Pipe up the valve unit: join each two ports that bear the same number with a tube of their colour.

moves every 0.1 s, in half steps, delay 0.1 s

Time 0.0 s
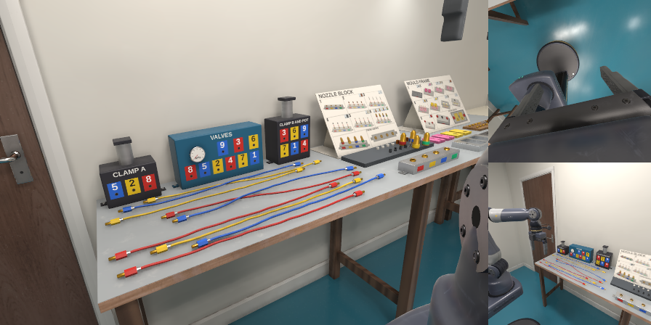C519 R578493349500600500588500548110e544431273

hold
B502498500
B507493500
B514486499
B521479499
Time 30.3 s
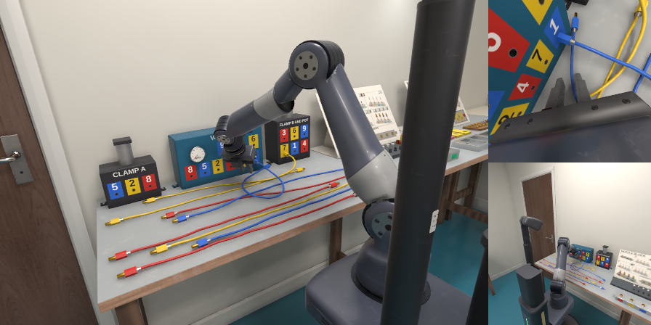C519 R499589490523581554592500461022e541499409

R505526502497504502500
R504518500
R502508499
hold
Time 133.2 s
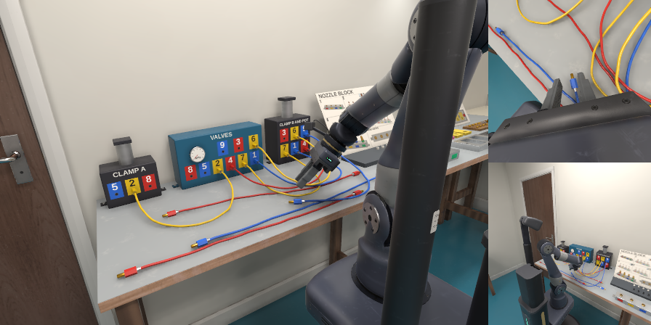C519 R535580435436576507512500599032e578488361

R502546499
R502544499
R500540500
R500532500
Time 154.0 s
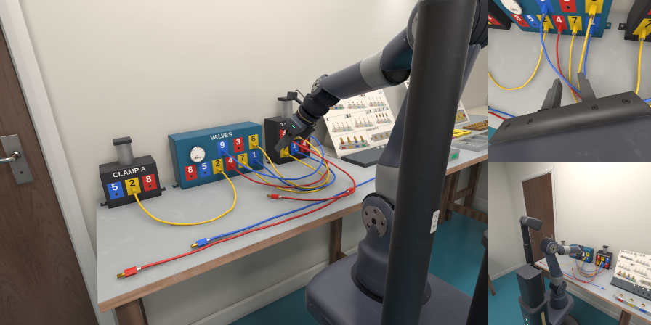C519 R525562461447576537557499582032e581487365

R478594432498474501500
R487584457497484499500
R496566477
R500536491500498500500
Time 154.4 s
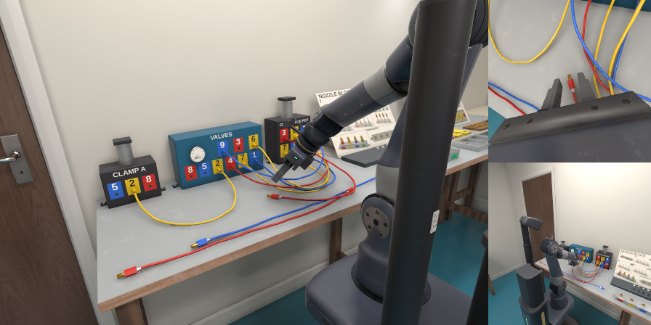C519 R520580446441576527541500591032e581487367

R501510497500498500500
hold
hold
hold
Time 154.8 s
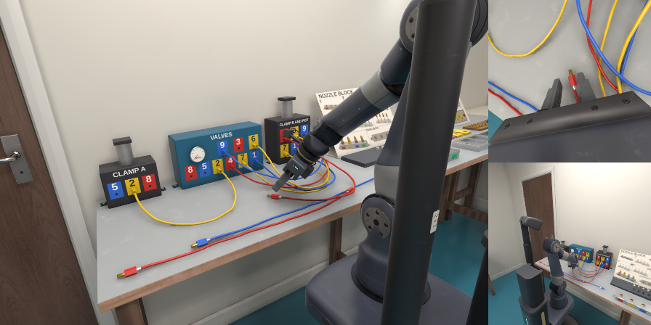C519 R519585445441576526540500592032e580486370

hold
R498500501
hold
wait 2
R499510503
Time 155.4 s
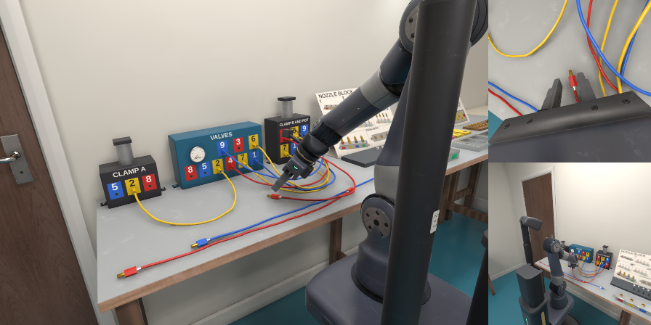C519 R519585445441576526540500592032e580486371

R499524503
R499532503
R499532503500502500500
R501526502
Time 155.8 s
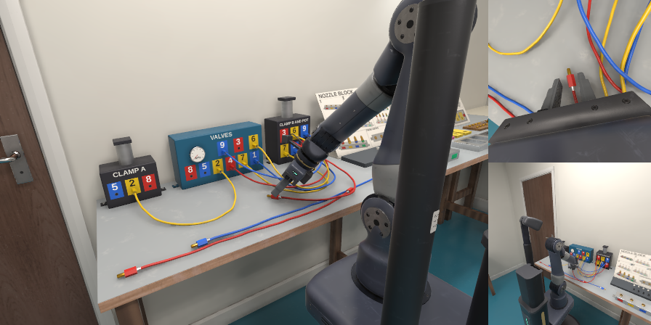C519 R519590446441576526540500592032e578486375

R502518499
R502508499
hold
hold
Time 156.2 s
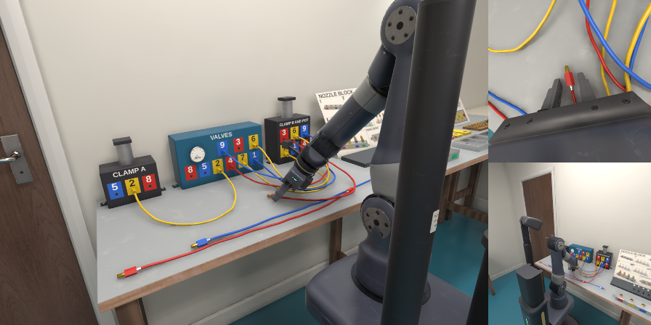C519 R519594446441576526541500591032e576486379

R501500502500500500468
hold
hold
R500498500
hold
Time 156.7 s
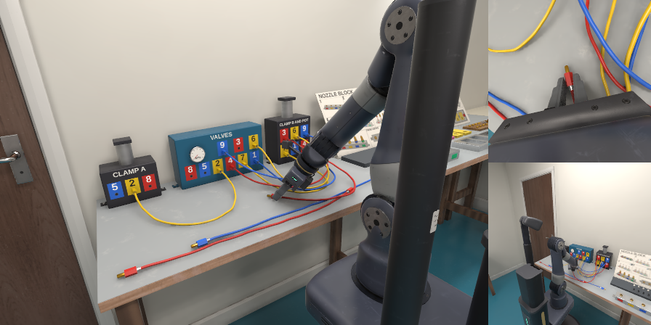C519 R519594446441576526541500591015e576486379

hold
R500496500
R499478503500502500500
R498454505500506500500
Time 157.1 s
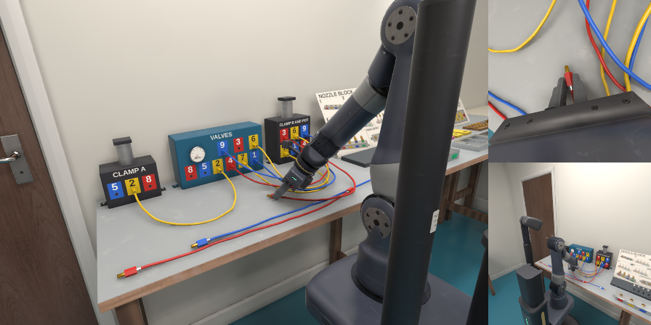C519 R518593446441576526541500591015e577486377

R493428513500514500500
R489408525500524500500
R479402541501532502500
R472408557501538502500
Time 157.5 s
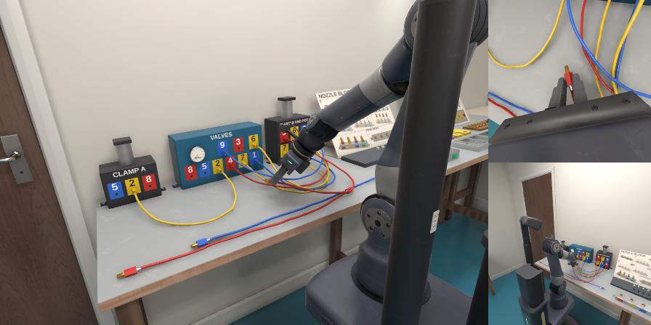C519 R517579448445577532550500586015e582487368

R463426573500542500500
R456446586498544501500
R451468596501542502500
R450488599501540502500
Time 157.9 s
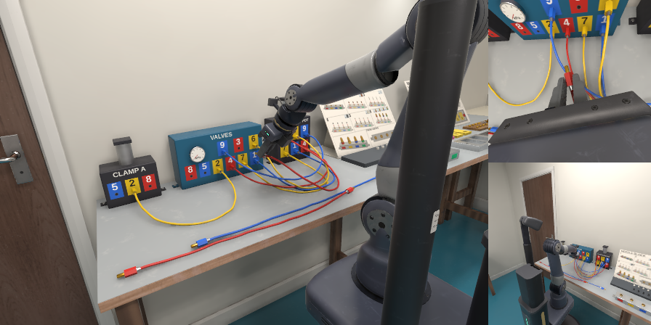C519 R510562464457577547574500567015e581486372

R452510595501532502500
R458528585501522502500
R470536565501512502500
R483534539
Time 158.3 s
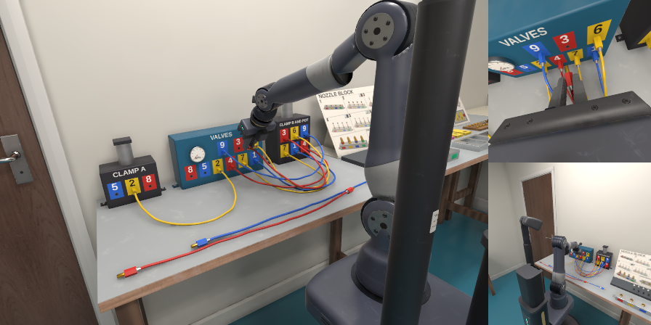C519 R499564484469577556588500548015e567487390

R495520519500502500500
hold
R502500499
hold
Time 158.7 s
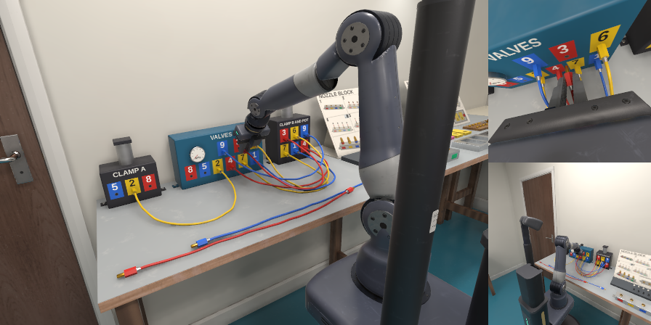C519 R497568490471576557589500546015e562488396

hold
hold
hold
R503498498
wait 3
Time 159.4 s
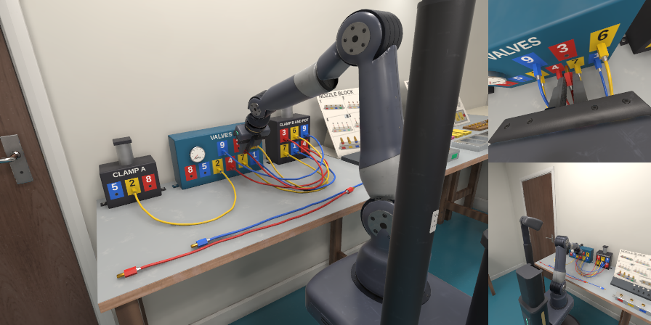C519 R497568490471577557589500546015e562488396

R502500508
R500500516
R498500517
R497500515
R496498514
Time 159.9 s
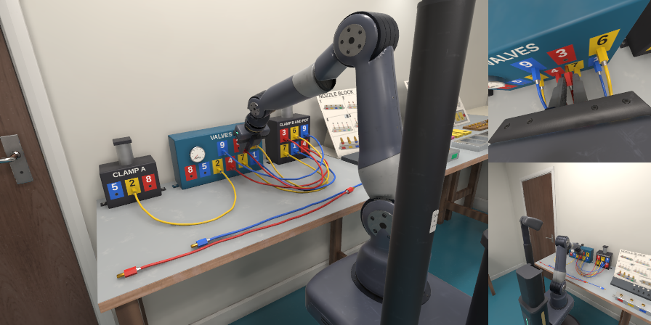C519 R496569493471577557589500546015e561489399

R497498511500502500500
R497500511
R495498512
R494498515
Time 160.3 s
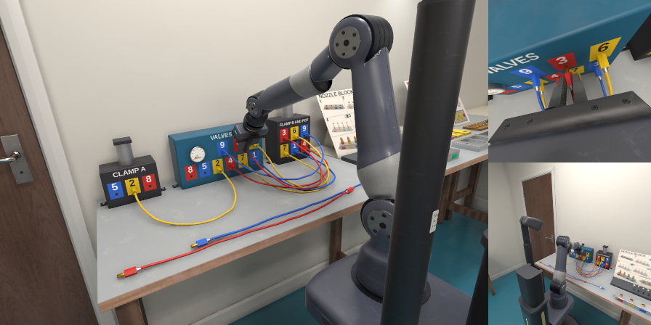C519 R495569495471577557589500545015e560490400

R492498518
R489498525
R486498528
R484500532
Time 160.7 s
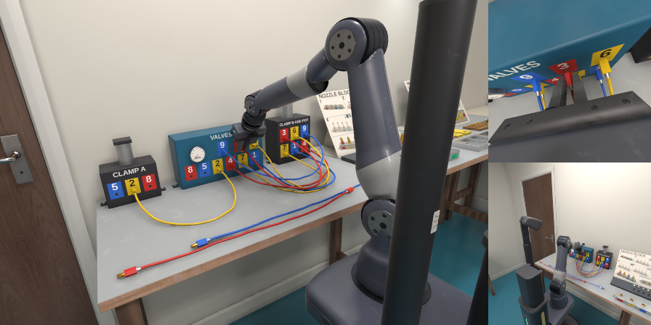C519 R494568497472578556589500545014e558491403

R483500535
R486500528
R488500527
R492500518
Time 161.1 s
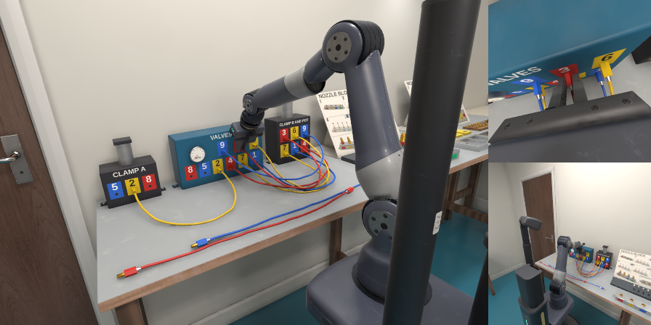C519 R494568498473579555589500545014e557491404

R497500511
R501500502
R504500495
R506500494
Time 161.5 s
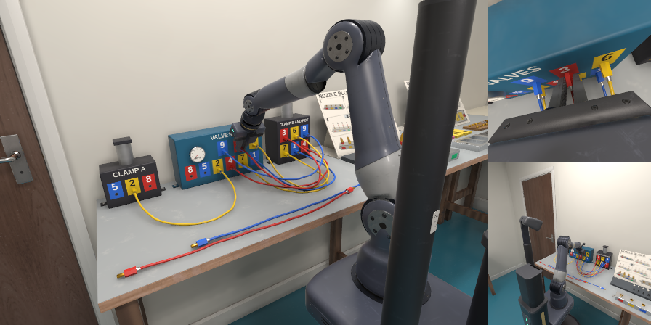C519 R494568498471578556589500545014e558491403

hold
hold
R503498498500500500510
R503498498500500500507
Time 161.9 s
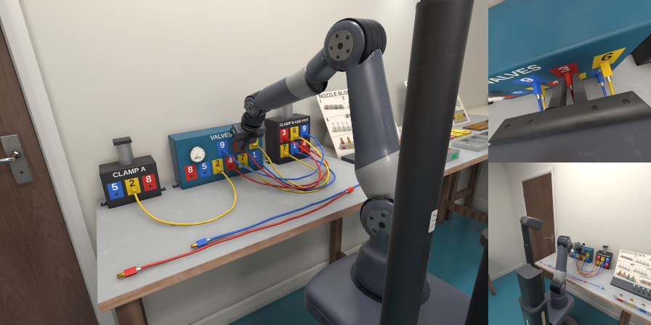C519 R494569498471576557589500545014e558491402

R502498499
R502496499
R507480487
R514462467500498500500
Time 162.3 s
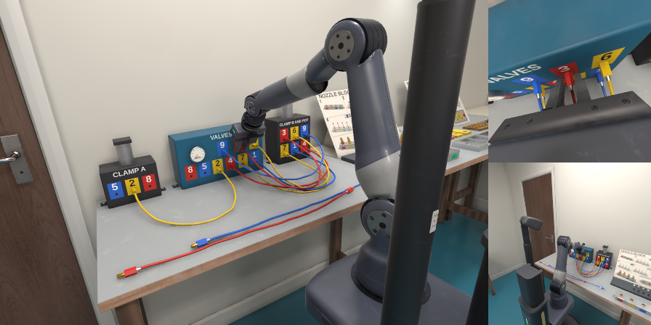C519 R494567497471576557589500545021e559490401

R517454431500482500500
R516458402500466500500
R515468384500452500500
R511480380499442498500
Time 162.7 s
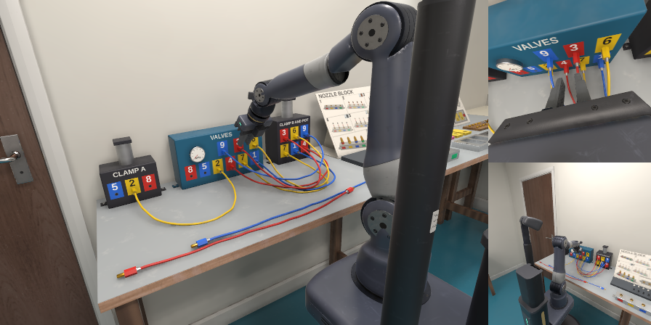C519 R497558478459576549577500564021e571486386

R509488381499436498500
R507494384500434500500
R505498390498434501500
R505504390497434499500
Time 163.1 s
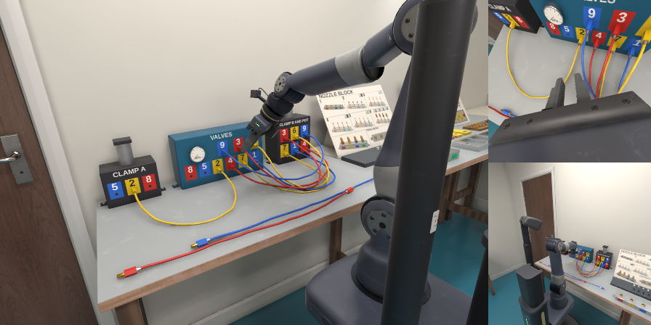C519 R498557455442576528543499590021e579486375

R505510390497434499500
R506518387498432501500
R506532387500432500500
R505546385500434500500
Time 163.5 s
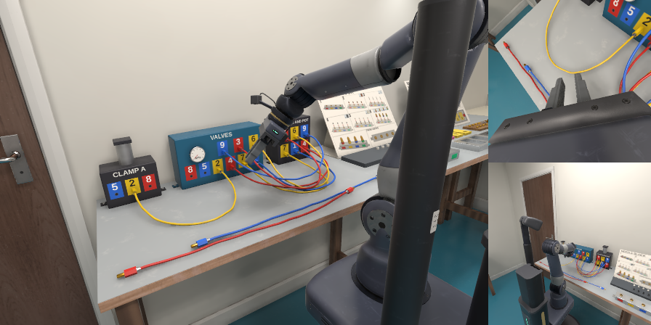C519 R500561428436577493488499599021e584487368

R504564397497442499500
R505578415497450499500
R506576442499466498500
R506558469500484500500
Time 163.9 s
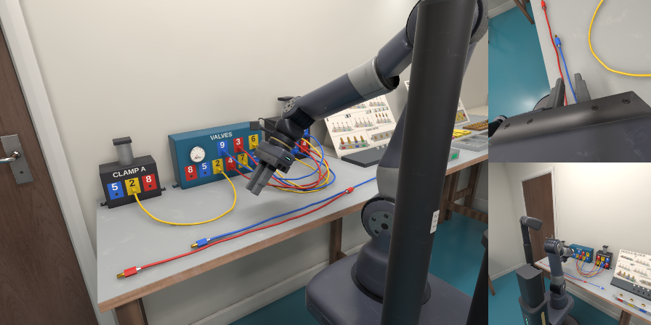C519 R500576409443577471454500589021e582486373

R503532489
R502510499
hold
hold
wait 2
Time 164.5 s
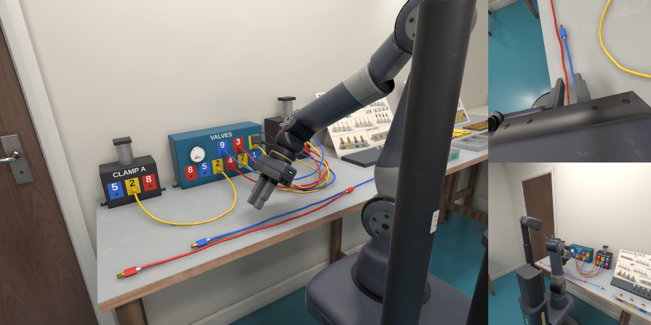C519 R500580408443577469452500588021e580486375

hold
R499500503
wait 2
R502498499
B500501500
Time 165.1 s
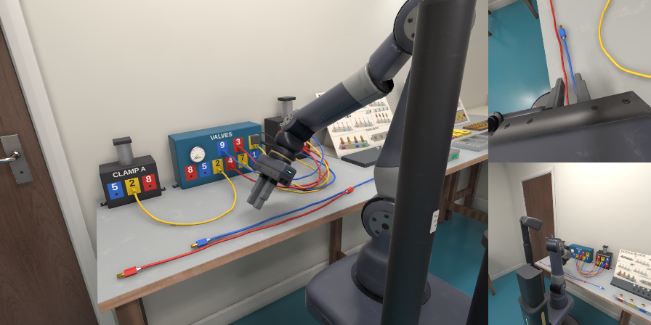C519 R500580408443577469452500588021e580486375

B500509500
B500523500
B500538500
B501549499
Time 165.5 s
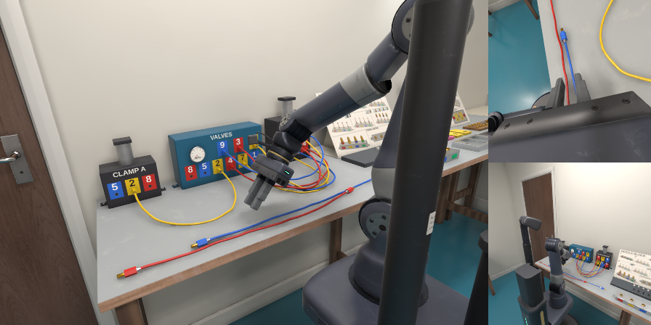C519 R497580406443576469452500588021e576486373

B501553499
B501552500
B500544500
B500532500
